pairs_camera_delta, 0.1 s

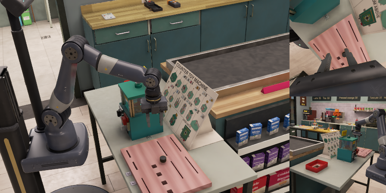R 45 118 1499, 6 86 50, 99 -12 8, 44. Base. Camera 1805, -7 -87 -50

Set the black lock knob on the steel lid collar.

position x=+14 y=+49 z=-12 rotation rx=-0.2 ry=-1.9 rz=-1.6 | base forward=+0 left=+0 turn_left=+0.0
